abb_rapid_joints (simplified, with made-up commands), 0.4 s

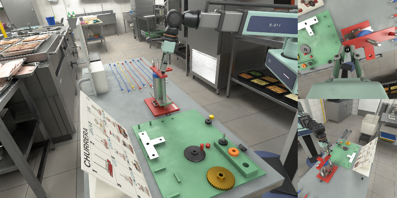R joints -10 98 66 66 1 -83 -5, 683 117 258, 25 7 -97, 26 -96 0, 16. Torso joints 703. Base. Camera 543 965 568, 23 -84 -49, -97 -21 -9
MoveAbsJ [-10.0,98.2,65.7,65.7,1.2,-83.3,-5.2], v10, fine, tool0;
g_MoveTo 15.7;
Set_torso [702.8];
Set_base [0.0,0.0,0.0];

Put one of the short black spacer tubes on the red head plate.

MoveAbsJ [-10.0,97.2,64.9,64.9,1.2,-82.2,-5.2], v30, fine, tool0;
g_MoveTo 0.0;
Set_base [0.0,0.1,0.0];
